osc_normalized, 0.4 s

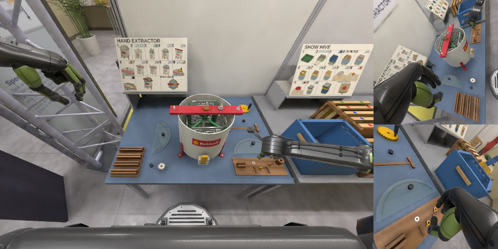R 380 -388 816, -1 -1 -100, 50 -87 0, 13, tips 18 28 106, 17 67 108, 7 44 74, -10 40 66, -21 39 59. L 358 298 1194, 0 0 -100, -64 77 1, 15, tips 15 -32 124, 23 -62 125, 6 -62 125, -10 -40 66, -22 -39 60. Base. Camera 98 0 1395, 64 0 -77, 0 -100 0

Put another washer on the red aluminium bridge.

[-0.010, -0.007, -0.442, 0.000, 0.000, 0.000, 0.73, 0.000, 0.000, 0.000, 0.000, 0.000, 0.000, 0.000, 0.000, 0.000, 0.000, 0.000, 0.000, 0.000, 0.000, 0.000, 0.002, 0.000, -0.001, 0.000, 0.000, 0.000, 0.69, 0.000, 0.000, 0.000, 0.000, 0.000, 0.000, 0.000, 0.000, 0.000, 0.000, 0.000, 0.000, 0.000, 0.000, 0.000, 0.000, 0.000, 0.000]
